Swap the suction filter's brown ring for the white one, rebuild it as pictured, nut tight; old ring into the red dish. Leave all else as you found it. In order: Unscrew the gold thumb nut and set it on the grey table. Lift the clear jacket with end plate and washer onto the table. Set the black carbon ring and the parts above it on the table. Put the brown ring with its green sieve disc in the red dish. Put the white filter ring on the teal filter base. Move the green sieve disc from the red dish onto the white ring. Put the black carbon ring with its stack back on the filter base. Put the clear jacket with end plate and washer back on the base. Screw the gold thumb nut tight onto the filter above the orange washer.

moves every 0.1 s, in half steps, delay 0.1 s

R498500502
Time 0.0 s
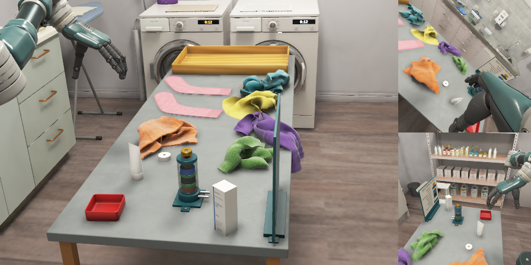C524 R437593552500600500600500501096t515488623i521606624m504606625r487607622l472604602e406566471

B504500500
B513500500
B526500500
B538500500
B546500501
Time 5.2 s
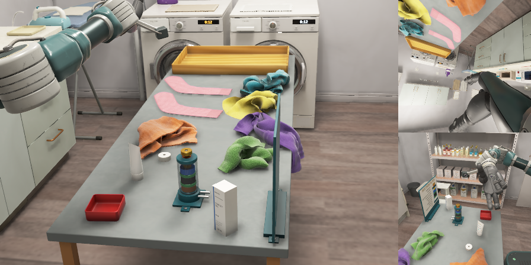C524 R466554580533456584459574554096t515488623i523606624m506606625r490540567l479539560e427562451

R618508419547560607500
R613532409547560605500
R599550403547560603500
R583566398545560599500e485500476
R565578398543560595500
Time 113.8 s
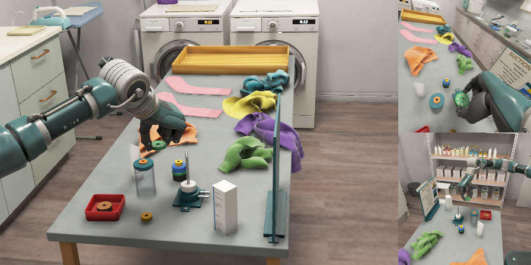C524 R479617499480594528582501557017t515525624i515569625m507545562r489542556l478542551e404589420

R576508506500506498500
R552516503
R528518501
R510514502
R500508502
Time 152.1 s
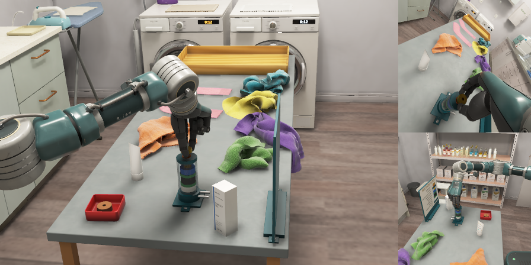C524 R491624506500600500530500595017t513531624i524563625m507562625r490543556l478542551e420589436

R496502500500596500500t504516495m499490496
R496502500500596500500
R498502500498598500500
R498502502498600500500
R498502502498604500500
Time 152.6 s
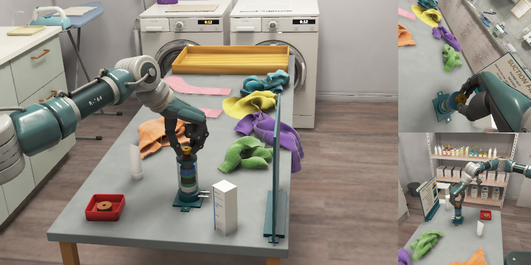C524 R491624506499600500592500540017t515531624i524564626m506561625r490543556l478542551e417584431

R498500502498610500500
R498500502498612500500
R498500502498612500500
R498502504498612500500t501516495m500492496
R498502504498612500500
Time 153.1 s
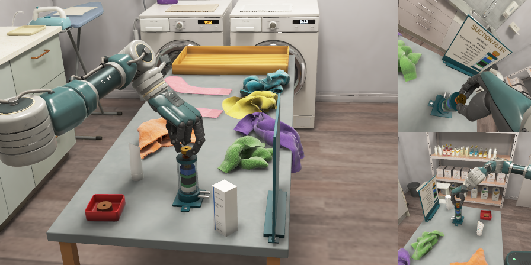C524 R491624506500600501585501448017t516530624i524563625m506560625r490543556l478542551e427583446

R498502504498612502500
R498502504498612502500e521382599
R498500502498614502500e513374604
R500498500498618500500e507420606
R500498500500616500500e509472598
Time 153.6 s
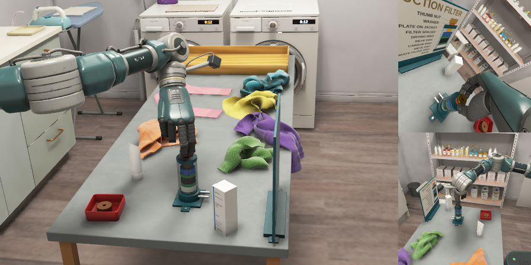C524 R490625506500600500505500400017t514530624i524563625m507560624r490543556l478542551e435568470

R500498500500606500500e506492586
R500498502500586500500e500498572
R500498502500558498500e502500554
R500498502500530498500
Rt504517495i499493498m499492497
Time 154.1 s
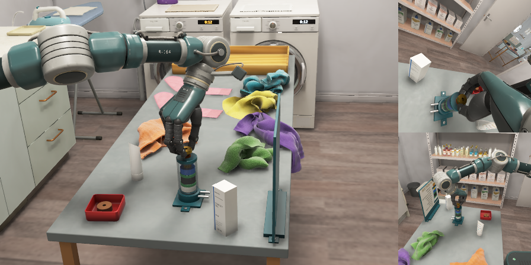C524 R491625506500600499429499429017t514530624i523562625m507561624r490543556l478542551e436564489

hold
hold
R500496500502496500500t503512497i499495498m500494498
R498494500502490500500t501503499i500498499m500498499
R498494500500484498500t500499500i500501500m500501500
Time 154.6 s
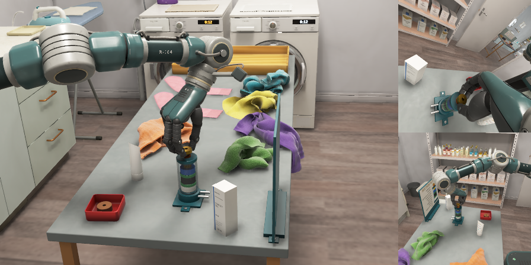C524 R491625506500600500426499432017t514530624i524563625m506561625r490543556l478542551e436564491

R500494500500480498500t499499500m500501500
R498496502500466500500t500498500i500502500m500502500e494478498
R498498502502446500500t500498500i500502500m500502500
R498498500500420500500t500495500i500506500m500507500r500499502l500499501
R498498500500400500500t500497500i500505500m500507500r500497503l500499503e484460446
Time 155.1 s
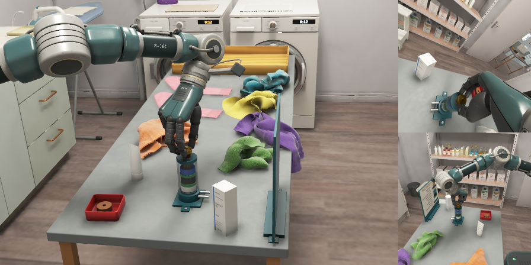C524 R491624506500600500447500415023t514527624i524566625m506564625r490543556l478542551e435558488

R498498502500390500500t501498500i500503500r500498506l501498506e484476424
R498498502500388500500m500501500r500499505
R498498502500390500500r500499504l500499502
R498498502500390500500r500500502l500500502
R498498502502388500500r500500502e465486409
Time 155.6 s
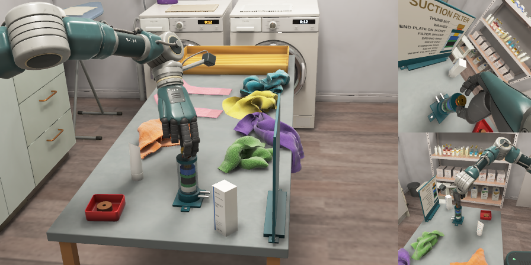C524 R491624506500600500537500407032t515524624i524570625m506570625r490540563l479539556e429550470

R498500502502388500500r500500502
R496498502500388498500r500500502l500500502
R498500500500390500500e459522409
R498500500500396500500
R498500500502402500500
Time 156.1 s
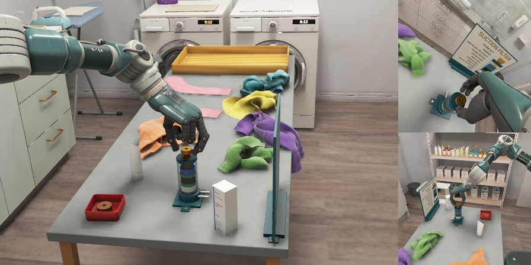C524 R491624506500600499598500481032t515524624i524570625m506570625r490540566l478539559e419550446

R498500500502410500500e475534447
R502500498502418500500
R502500500502422500500
R500502500500424500500
R498500500500424500500
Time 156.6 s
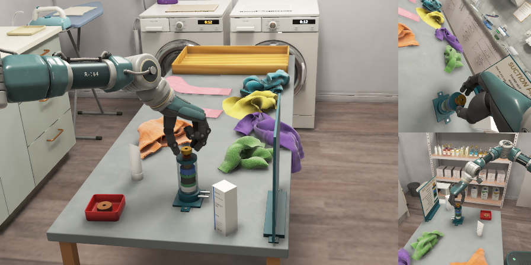C524 R491624506500600500582500557032t515524624i524570625m506570625r490540566l478539559e414559434

R498500500500422500500
R498500500500414500500
R498500502500404500500
R498500502500394500500
R498500502500390500500e558528586
